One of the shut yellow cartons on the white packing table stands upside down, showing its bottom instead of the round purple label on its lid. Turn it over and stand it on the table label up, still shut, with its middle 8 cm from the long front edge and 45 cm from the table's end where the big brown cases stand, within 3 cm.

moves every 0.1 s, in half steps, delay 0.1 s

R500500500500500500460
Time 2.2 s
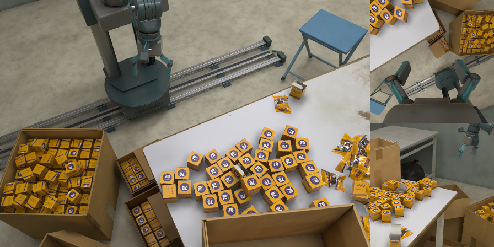C556 R468693429494597476400495505096e463647465

R497506489500518491460
R494516469501546478460
R490524453504572465460
R488528445507584460460
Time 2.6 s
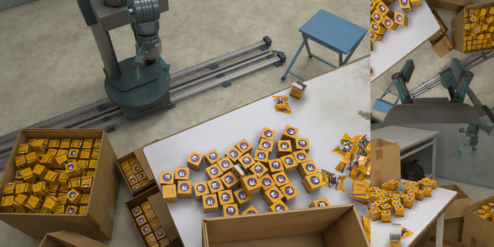C556 R467695425499597477404505526070e460648461

R489528443509588459460
R486528444511588460460
R487528442513588461473
R486528444517588461500
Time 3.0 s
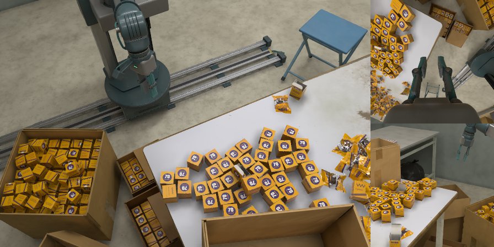C556 R465700416511597481433522571014e452652450

R489528443519588462500
R489528443523588463500
R487530442525586464500
R486528444529586466500
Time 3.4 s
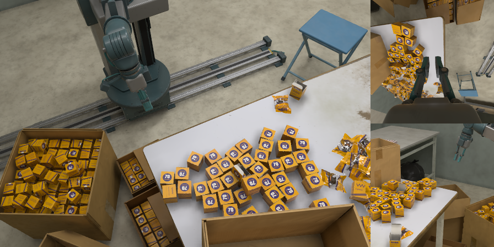C556 R463705407522596484476522595014e446656442

R486528444530586467500
R488528445535586467500
R487528442537584468500
R487528442541584468500
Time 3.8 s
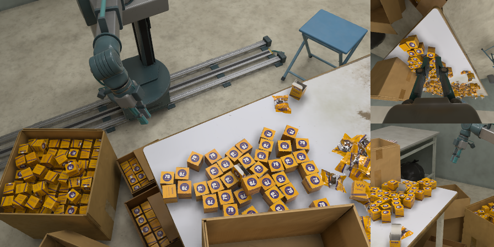C556 R461710397534593487529503596014e439661430

R487528442543582469500
R486528444545582470500
R488528445548580472500
R486528444550578473500
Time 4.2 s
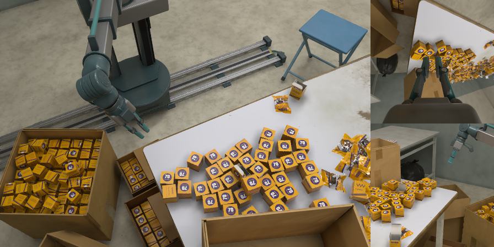C556 R459714388545589491568472568014e431667418

R489528443554576473500
R486528444556576474500
R486528444559574476500
R488528445561574477500
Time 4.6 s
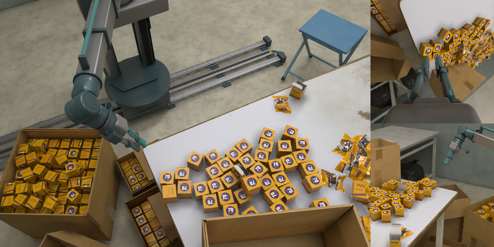C556 R457719378556583496582446520014e424674406

R489528443563572478500
R489528443565570479500
R490530444566568480500
R490530444569566479500
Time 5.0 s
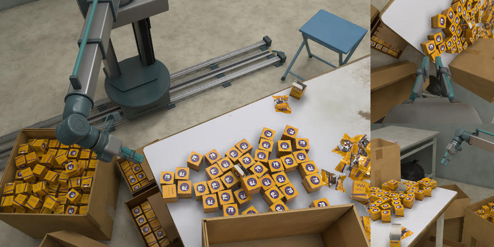C556 R455724368565576500571439464014e418682394

R493532443571564480500
R497534445574562482500
R505536447576560483500
R511538453578556484500
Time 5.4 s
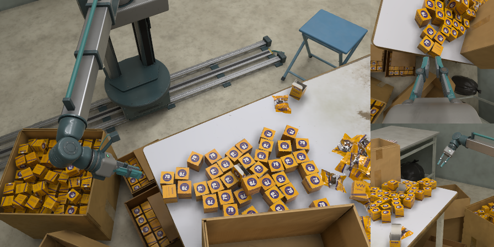C556 R454730359574567504542459419014e412691383

R522542464571550488500
R535542479561540491500
R535534490542528494500
R524520498
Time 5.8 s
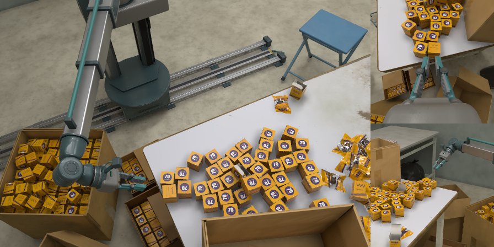C556 R458737353580559508515494401014e412702374

R510506499508506498500
hold
R500500500
hold
R506504501
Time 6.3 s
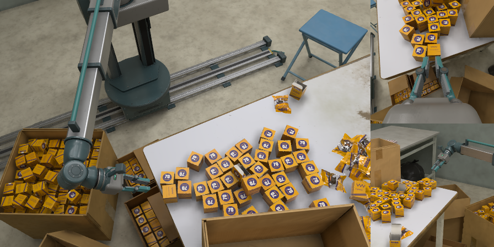C556 R460738353582557509510500401014e413705373

R528512500
R553522500
R569530500
R571532501
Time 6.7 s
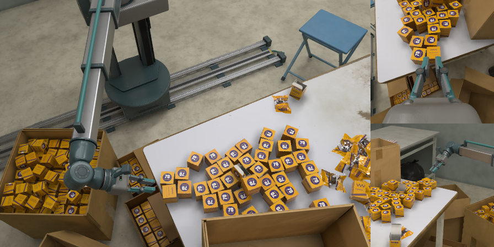C556 R467741353581557509511500401014e420708373

R562532501
R550530501
R532526500500502500500
R521522500
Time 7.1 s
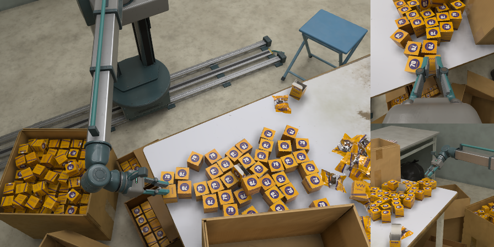C556 R475746353581557509510500401014e427711373

R512518502
R508512498
R507506488
R507506476
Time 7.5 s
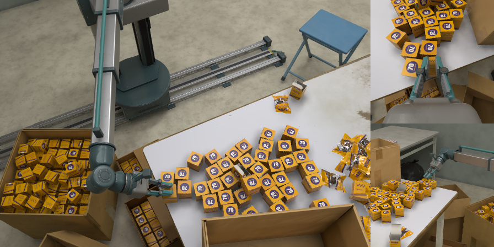C556 R478748353582557508510500400014e429714373

R507506467
R507506463
R505506466
R503502474
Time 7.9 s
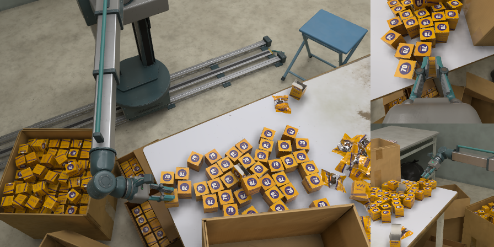C556 R479748348582557508510500401014e431714367

R502492485
R502484492
R501482498
R500488500
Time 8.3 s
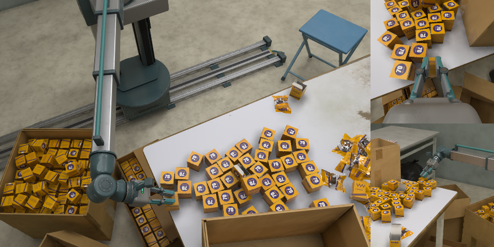C556 R479747346582557508510500400014e431713366

hold
hold
hold
R500500500500500500540
R500500500500500500540
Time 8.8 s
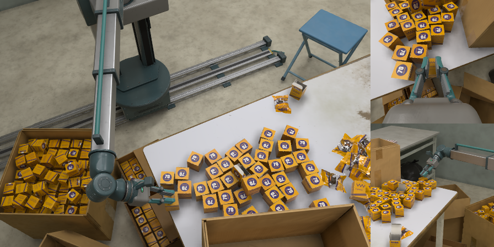C556 R479746346582557508510500400014e431712366

R500500500500500500540
R500500500500500500540
R500500500500500500533
hold
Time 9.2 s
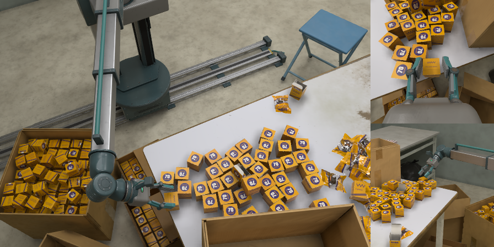C556 R479746346582557508510500400054e431712366

hold
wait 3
R498520503
R497540505
R495554504
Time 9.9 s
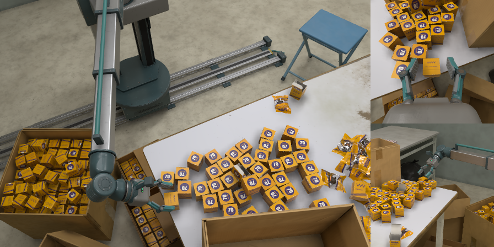C556 R479747346582557508510500400066e431712366

R497556501
R497546501
R497538501
R497524501
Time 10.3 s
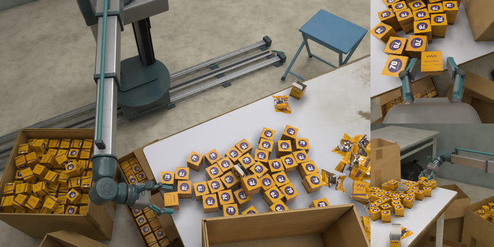C556 R479756346582557508510500400066e430721366

hold
hold
hold
R500500500500498500477
hold
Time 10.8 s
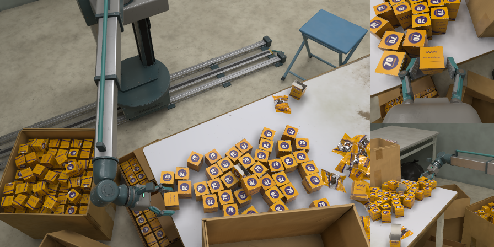C556 R479759346582557508510500400066e430723366

hold
hold
hold
hold
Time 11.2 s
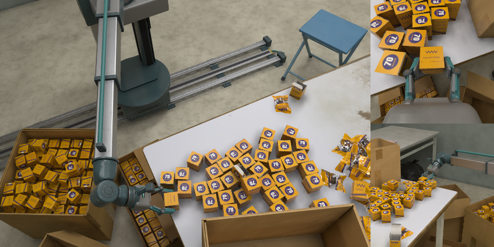C556 R479759346582557509511500401047e430723366

R500494500
R500472500
R500444500
R500412500
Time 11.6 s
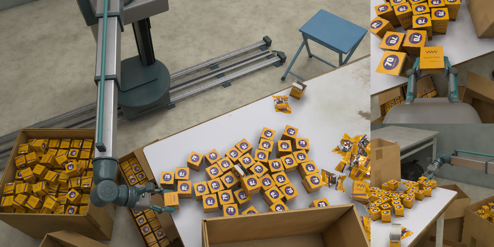C556 R479757346582557509511500401045e430722366

R500398500
R500420500
hold
hold
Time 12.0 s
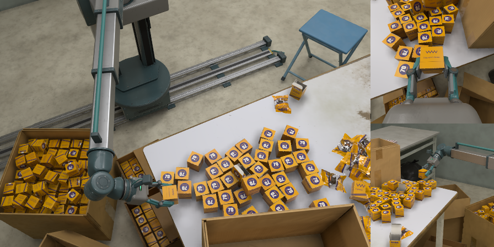C556 R478742346581557509511500401045e430709366

hold
hold
R516498525501502514500
R534496549501502531500
R550492574501502542500
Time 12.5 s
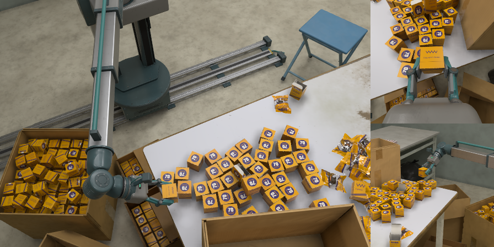C556 R479741347580559509510501401045e431707367

R557494583504500546500
R557494585504502546500
R558494588503502548500
R558494588501502547500
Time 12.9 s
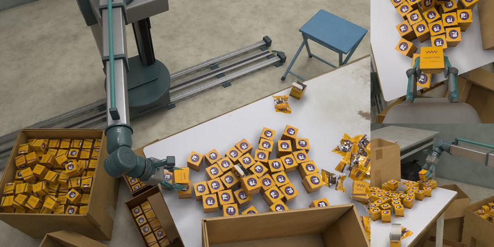C556 R488740360563577509509505401045e448696380

R556494587501502547500
R557496585501502547500
R557496585501502547500
R559494586501504547500
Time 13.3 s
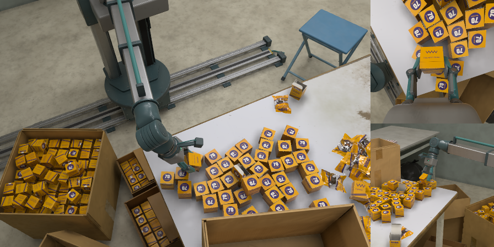C556 R498739375540591509506507400045e468688394

R559496586499504546500
R558498588499504546500
R558500588499502546500
R559502586499502546500
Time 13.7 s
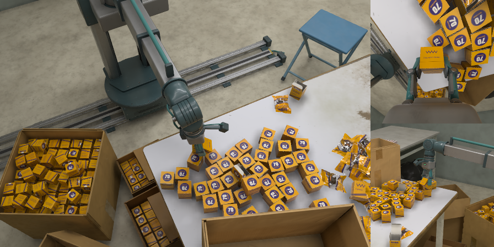C556 R509739392510599508501508400045e496684412

R559508586498504547500
R557520583497504546500
R554534579497504546500
R544552564497502546500
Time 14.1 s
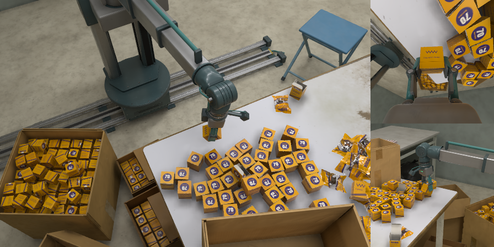C556 R518740405486599507497507400045e513685422

R533566547497502546500
R521568528497502546500
R513566514496504544500
R508554507495502536500
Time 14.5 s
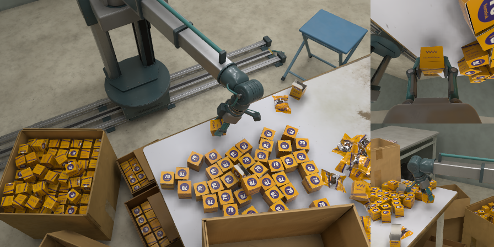C556 R524750414460592505494503400045e532698431

R503540502498502529500
R502524501497500517500
hold
hold
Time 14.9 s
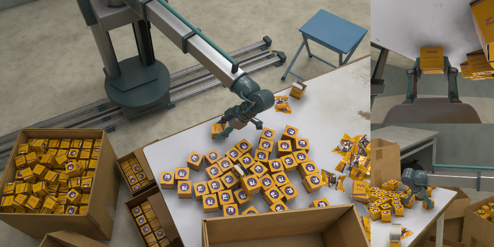C556 R525758415443582504493500400045e541710432

hold
R500500500500500500523
hold
hold
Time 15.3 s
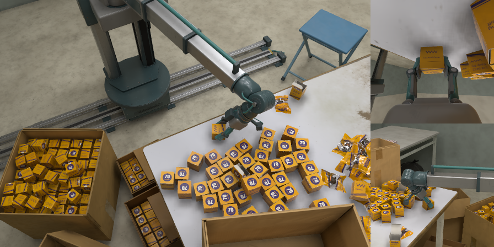C556 R525758415443582504493500400047e541710432

hold
hold
hold
R500502500501500498500
R498502499500500484500
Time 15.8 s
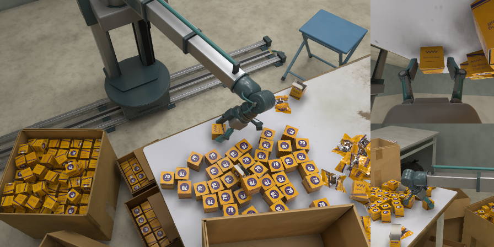C556 R525758415443582504493500400068e542710432

R498504499497500469500
R496502500497500457500
R497502501495500451500
R498502499496500450500
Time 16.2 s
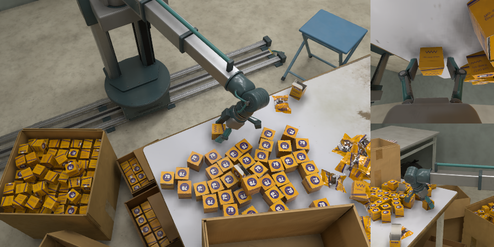C556 R524759415455589503493500400068e535707433

R498502499496500450500
R497502501496500450500
R497502501496500450500
R497502501496500450500
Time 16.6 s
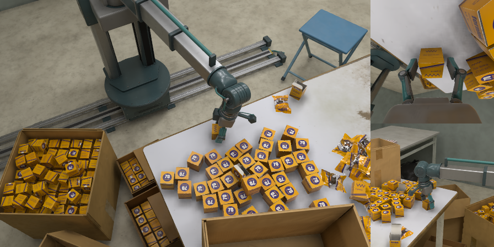C556 R524759415483599501493500400068e520703435

R498502499496500450500
R498500499496500450500
R498500499496502450500
R497500501496500450500
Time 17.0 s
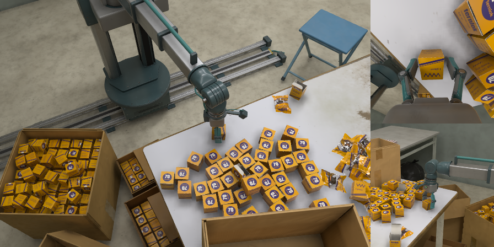C556 R524759415516599499493500400068e500703437

R497500501496500450500
R497500501496500450500
R496500500496502450500
R497498498495500451500
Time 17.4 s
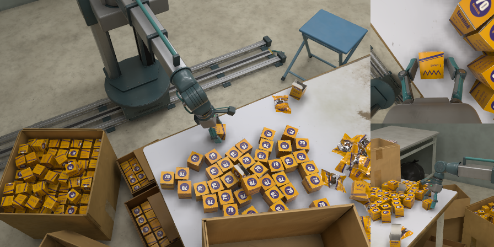C556 R524760415541591497493500400068e489707439

R496498500494500450500
R496498500495500449500
R496498500495500451500
R497498498498500467500
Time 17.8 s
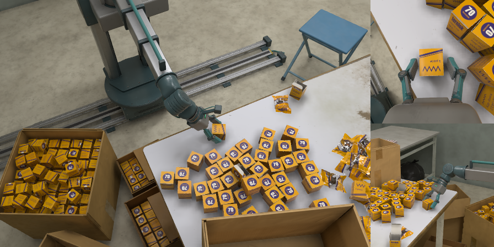C556 R523759415566575495493500400068e476714441

hold
R500500500
hold
hold
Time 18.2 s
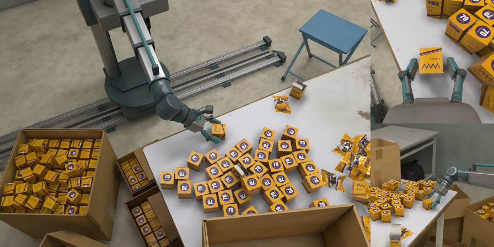C556 R523759415576565494493500400068e470719441

hold
R500500500500500500475
hold
hold
hold
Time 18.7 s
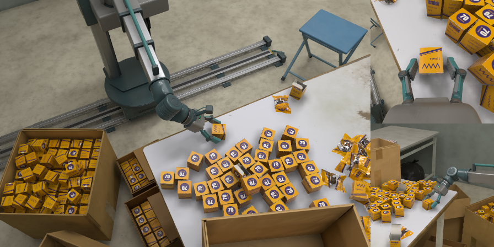C556 R523759415576565494493500400065e470719441

hold
hold
R500496500497500501500
R502478501482494508500
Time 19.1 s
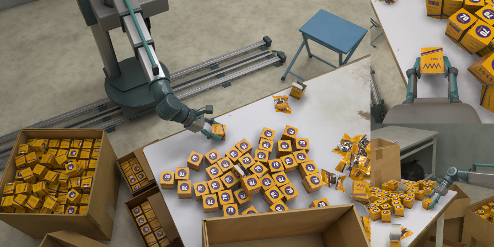C556 R523759415576565494493500400045e470719441

R505458503465488517500
R514444508450480527500
R527444513442476534500
R542456519442472538500
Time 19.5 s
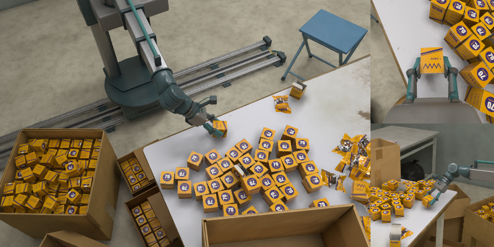C556 R525751416568572484504475403045e476709448

R552470522444472537500
R539484516461480528500
hold
R506498501
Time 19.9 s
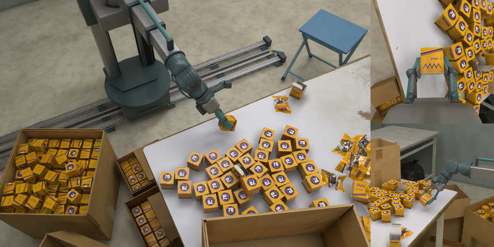C556 R531748419558577474522454414045e486703455

R502500501
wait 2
R500500500
R503500502496498502500
R522500510482490515500
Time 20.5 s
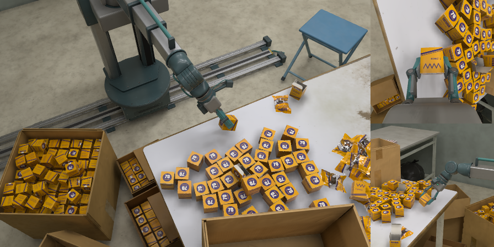C556 R532748419557577473523453415045e487703456

R543500517466478531500
R560498525455470543500
R565498528454466550500
R565498528454466552500
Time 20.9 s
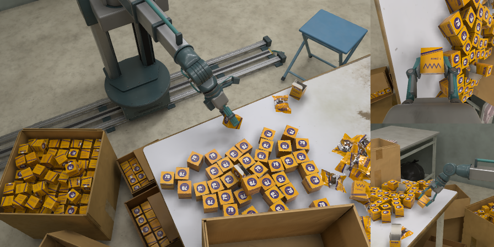C556 R539748422547581464542444429045e500701464

R565498528457466556500
R567498529460466558500
R567500529464466560500
R565508528469466563500
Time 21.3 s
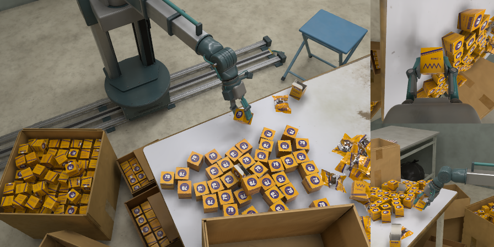C556 R550748427528583451573448455045e520700474

R560518525471466564500
R547534518475466564500
R533546514480466564500
R518548508484472557500
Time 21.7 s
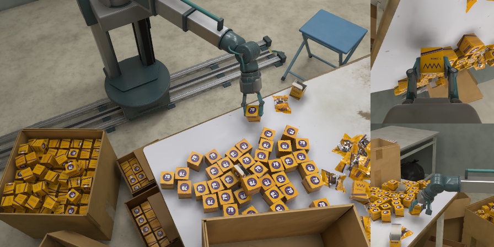C556 R559751430508580441595475479045e538706481

R510542503489478547500
R503526502494488531500
hold
hold
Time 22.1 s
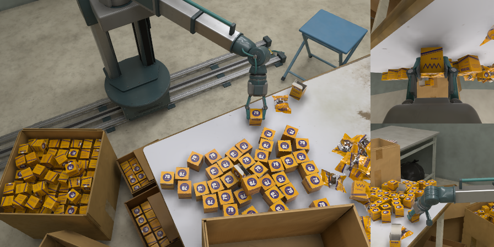C556 R561758431496577436600498492045e544712483

hold
hold
R500500500501500498530
hold
hold
